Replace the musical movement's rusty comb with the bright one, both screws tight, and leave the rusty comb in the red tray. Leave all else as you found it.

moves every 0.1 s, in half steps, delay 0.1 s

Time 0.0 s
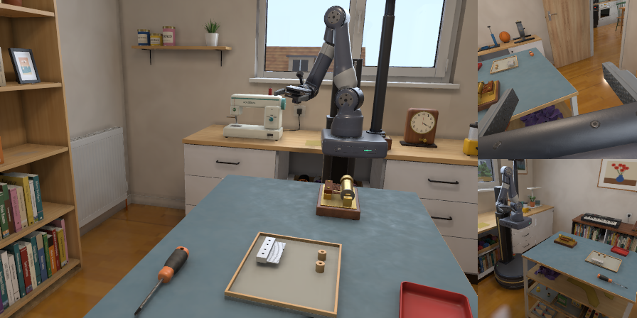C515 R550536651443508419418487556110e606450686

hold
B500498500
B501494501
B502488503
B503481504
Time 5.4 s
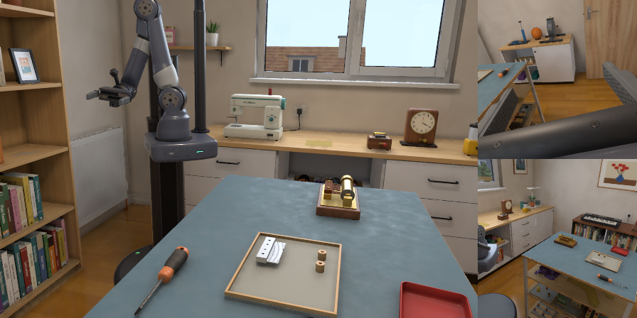C515 R376536576499508400401487499110e401450633

B534451580
B534451580
B534450582
B534450582
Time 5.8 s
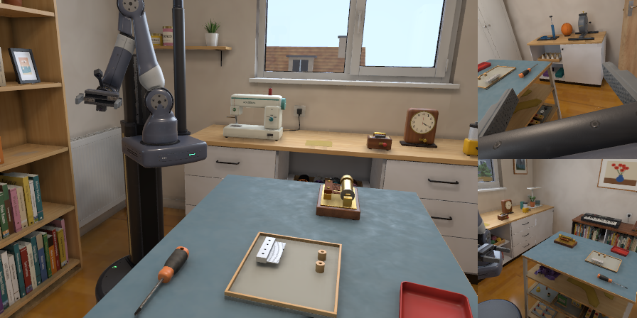C515 R383536545524508403404487475110e393450606

B533452580
B533453578
B531455574
B529456570
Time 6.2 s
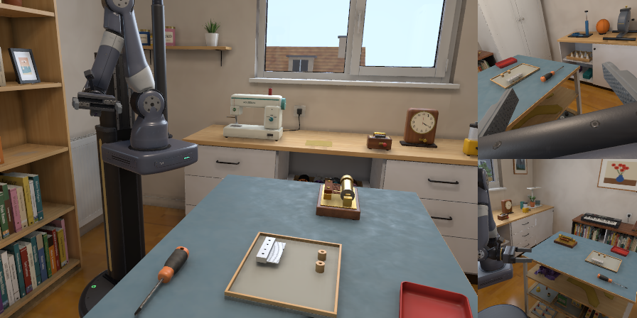C515 R398536517547508412413487453110e392450580

B527459565
B525463560
B522467555
B519471548
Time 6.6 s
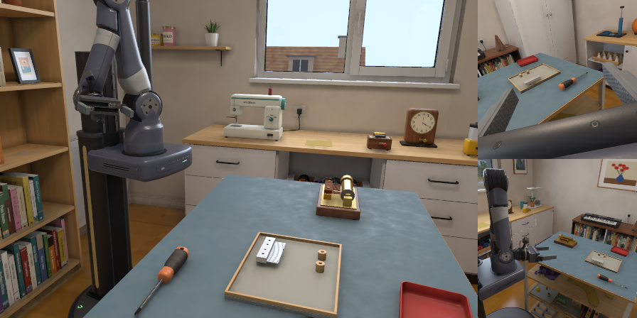C515 R414536498563508423424487437110e396450559

B516474541
B513479532
B509485524
B506490516
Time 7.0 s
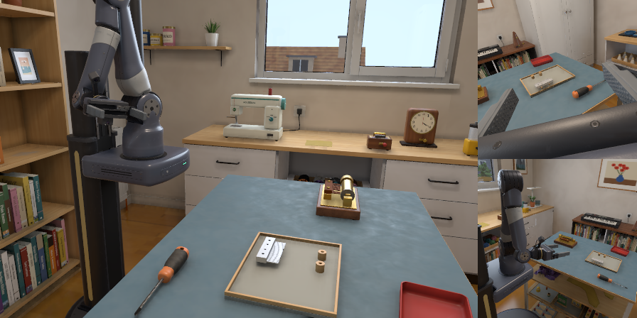C515 R425536488571508430432487428110e400450548

B503495508
hold
hold
hold
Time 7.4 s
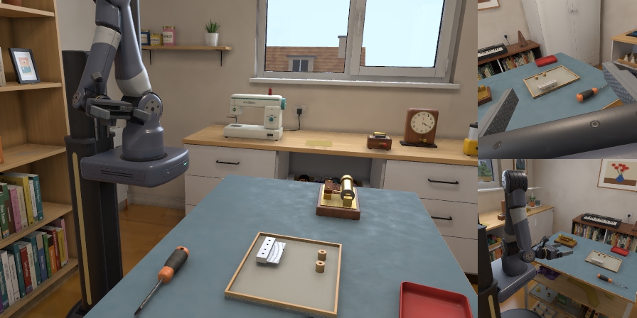C515 R427536486573508432433487427110e400450546

hold
hold
R500494500e500494500
R500478500e500478500
R502462499e501464502
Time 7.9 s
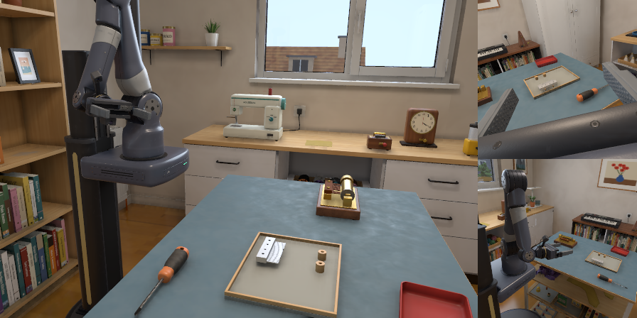C515 R427534486573508432433487427110e401448547

R502454499e503456503
R500456500e501458502
R500466500e494464491
R502482499e494478491
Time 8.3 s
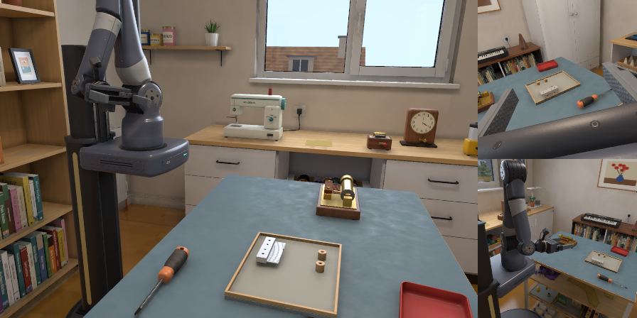C515 R427524486573508432433487427110e401439547

hold
hold
hold
hold
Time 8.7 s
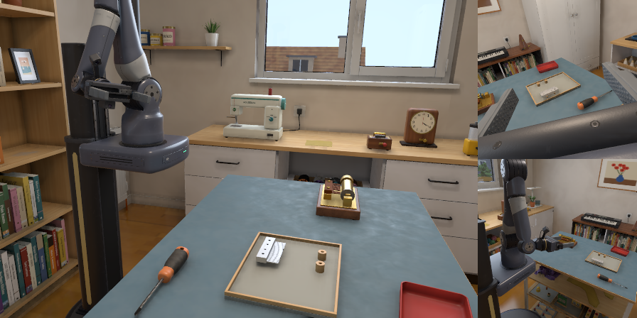C515 R427524486573508432433487427110e400438546

R505508495492496515460
R511520489482492532460
R521532480473488553460
R528542474463480570460
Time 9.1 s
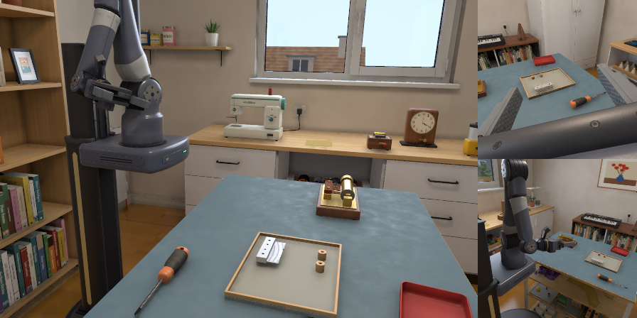C515 R430528484574517435443463426089e402438545

R530550471455472578461
R529552469453466581500
R529552469453460581500
R527552470453456579500
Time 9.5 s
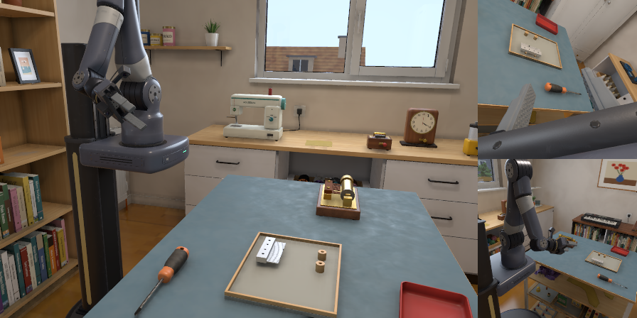C515 R436539478573540444498419441053e406439542

R525554469453450579500
R522552467453446579500
R522552465454442576500
R521550463456438574500
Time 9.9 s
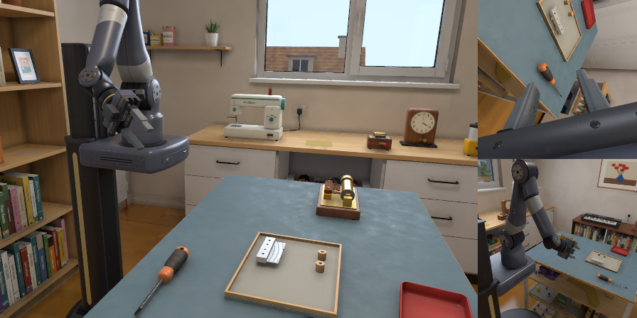C515 R441551470564562454563424485050e410440536

R519550462458434574500
R518548460460430573500
R520548457463426570500
R519546456466422567500
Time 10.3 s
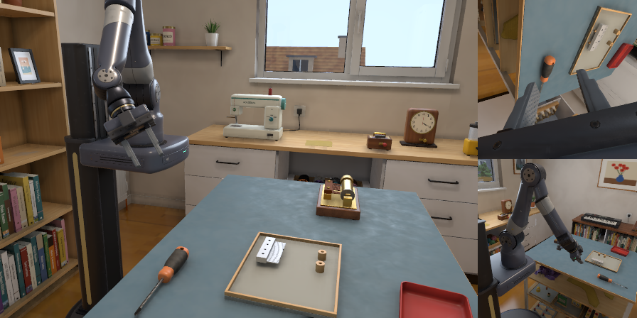C515 R445562461547580462584471545050e416443527

R519542456470424564500
R520538457472426559500
R520536459477430554500
R518532460482434548500
